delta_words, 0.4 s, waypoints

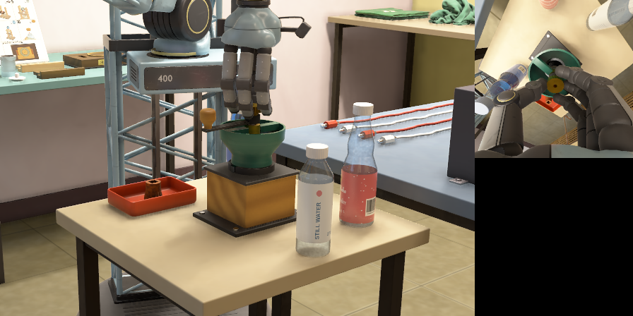R 30 287 1372, 0 100 0, -26 0 -97, 26, tips 0 -23 175, 30 11 173, 0 26 178, -30 9 174. Camera 1318, 0 27 96, 100 -1 0

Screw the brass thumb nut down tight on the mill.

R up 2 near 3 cw 42 close 15t500522490i500500500m500483495r500499500
